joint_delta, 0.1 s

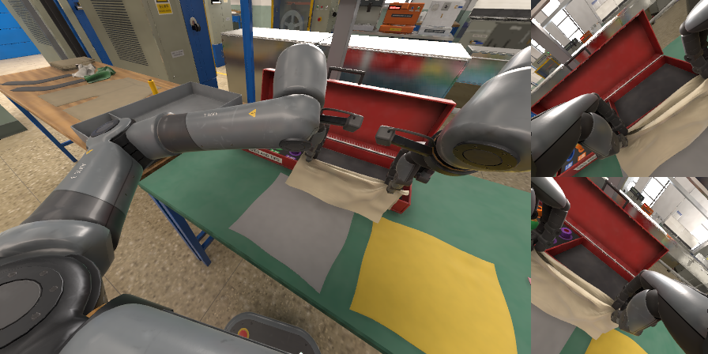R joints 101 94 -74 131 -97 85 -102, 436 -182 139, 0 0 -100, 95 -30 0, 0, tips 18 40 122, 24 56 124, 6 56 124, -14 43 57. L joints 74 49 -51 128 61 -94 70, 500 -6 139, -1 0 -100, -96 28 1, 0, tips 16 -37 123, 24 -52 124, 6 -51 124, -14 -43 57. Torso joints 464. Base. Head 14 46. Camera 128 19 420, 68 17 -72, 25 -97 0

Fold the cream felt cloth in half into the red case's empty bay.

R482530495488492475460500t505533482i498481491m500484490r500499500 L517463477459481508501500t507462480i498519491m500518489r500500500 B500500500
